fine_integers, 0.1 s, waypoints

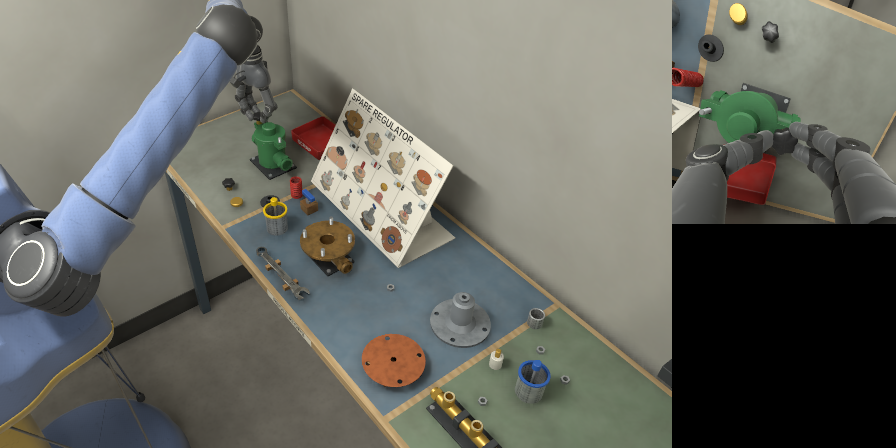R 859 125 151, -1 0 -100, -6 100 0, 20, tips 0 -24 176, 15 16 177, -15 20 177. Base. Camera -139 -1196 1233, 51 52 -68, 70 -72 -2
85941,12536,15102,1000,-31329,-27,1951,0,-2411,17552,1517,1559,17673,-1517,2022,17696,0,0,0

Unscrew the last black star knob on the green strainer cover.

86219,12548,15386,10899,-29433,-48,510,0,1513,15427,1517,-1295,16260,-1517,-1078,16298,7,-2,-2
